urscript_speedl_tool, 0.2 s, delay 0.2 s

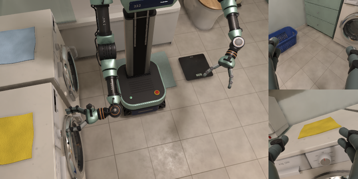R -322 1037 382, -98 0 -21, -21 26 94, 99, tips 0 -59 146, 12 57 146, -12 57 146. L 476 1064 635, -49 38 -78, -83 9 56, 126, tips 0 75 145, 12 -74 147, -12 -74 147. Camera 1979, 0 88 47, 100 0 0

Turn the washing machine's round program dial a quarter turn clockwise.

speedl(in_tool([-0.114, 0.034, -0.002, 0.00, 0.00, 0.00]), a=5) # right
rq_move(54) # right
set_thumb([0.000, 0.000, 0.000]) # right
set_index([0.000, 0.000, 0.000]) # right
set_middle([0.000, 0.000, 0.000]) # right
speedl(in_tool([-0.112, 0.014, 0.048, 0.00, 0.00, 0.00]), a=5) # left
rq_move(0) # left
set_thumb([0.000, 0.000, 0.000]) # left
set_index([0.000, 0.000, 0.000]) # left
set_middle([0.000, 0.000, 0.000]) # left
